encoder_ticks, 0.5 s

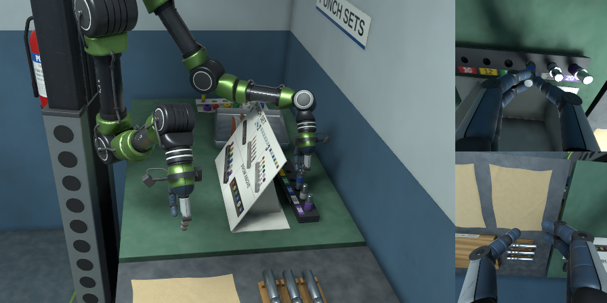R joints 44 -7 138 -15 -94 -162, 307 -479 1097, 0 0 -100, -37 93 0, 34, tips 0 -26 146, 12 25 147, -12 25 147. L joints -14 29 63 35 -74 114, 636 17 934, -1 2 -100, 24 -97 -2, 4, tips 0 10 145, 12 -9 146, -12 -12 147. Torso joints 759. Base. Camera 453 -1310 1798, -5 85 -52, 100 8 4
2549,1970,3620,1873,983,204,34,0,-26,146,12,25,147,-12,25,147,1884,2374,2762,2448,1207,3341,4,0,10,145,12,-9,146,-12,-12,147,759,0,0,2048

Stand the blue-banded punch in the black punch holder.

2549,1970,3620,1873,983,203,34,0,-26,146,12,25,147,-12,26,147,1878,2379,2749,2433,1212,3345,0,0,-1,140,12,-1,142,-12,3,140,759,0,0,2048
